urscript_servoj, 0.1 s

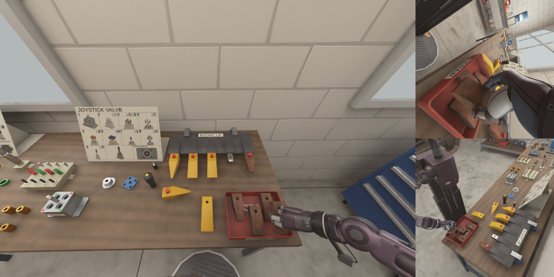R joints 24 82 -60 126 99 -28 -95, 336 -198 103, 49 13 -86, -25 97 0, 38, tips 14 15 105, 20 66 105, 6 65 106, -9 36 47, -18 35 42. Torso joints 787. Base. Camera 129 16 650, 68 17 -71, 25 -97 0
servoj([0.4117, 1.4336, -1.0503, 2.1964, 1.7202, -0.4820, -1.6608])
rq_move(136)
set_thumb([0.014, 0.015, 0.105])
set_index([0.020, 0.066, 0.105])
set_middle([0.006, 0.065, 0.106])
set_ring([-0.009, 0.036, 0.047])
set_little([-0.018, 0.035, 0.042])
set_torso([0.787])
set_base([0.000, 0.000, 0.0000])

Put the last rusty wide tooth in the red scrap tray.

servoj([0.4064, 1.4378, -1.0498, 2.1959, 1.7344, -0.4767, -1.6833])
rq_move(182)
set_thumb([0.016, 0.057, 0.086])
set_index([0.018, 0.042, 0.099])
set_middle([0.005, 0.042, 0.097])
set_ring([-0.009, 0.035, 0.047])
